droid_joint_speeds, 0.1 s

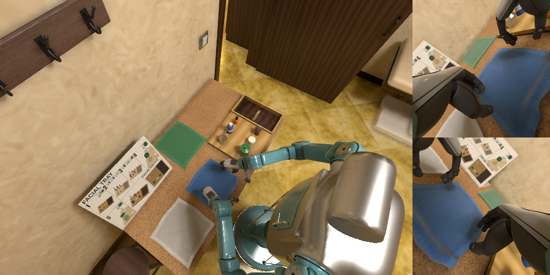R joints 27 21 -50 106 7 -76 42, 446 -76 76, 0 0 -100, 98 21 0, 39, tips 15 20 124, 21 74 125, 4 74 125. L joints 27 28 -48 107 17 -69 33, 451 109 75, 0 0 -100, -94 34 0, 40, tips 15 -19 124, 21 -74 125, 4 -74 126. Torso joints 389. Base. Camera 345 328 1223, 25 -39 -89, -83 -56 1

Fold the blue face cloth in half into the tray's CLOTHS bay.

[0.04, -0.02, 0.02, -0.06, 0.00, 0.00, -0.01, 0.59, 0.000, 0.000, 0.000, 0.000, 0.000, 0.000, 0.000, 0.000, 0.000, 0.00, -0.11, 0.06, -0.07, -0.13, -0.13, 0.18, 0.58, 0.000, 0.000, 0.000, 0.000, 0.000, 0.000, 0.000, 0.000, 0.000, 0.000, 0.000, 0.000, 0.00]
